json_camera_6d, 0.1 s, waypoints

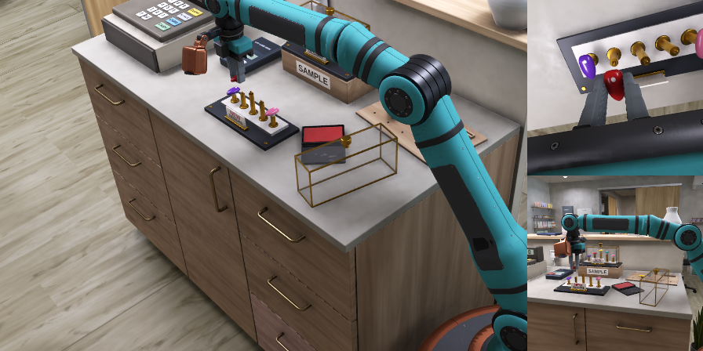R -68 -263 1902, 10 77 63, 62 44 -65, 21. Base. Camera 1971, -10 -77 -63
{"arm": {"position": [-0.068, -0.263, 1.902], "rotation": [0.777, -0.458, 0.433, 0.621, 0.442, -0.647], "gripper": 0.021}, "base": [0.000, 0.000, 0.000]}

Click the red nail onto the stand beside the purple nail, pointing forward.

{"arm": {"position": [-0.064, -0.253, 1.912], "rotation": [0.777, -0.458, 0.433, 0.621, 0.442, -0.647], "gripper": 0.000}, "base": [0.000, 0.000, -0.001]}
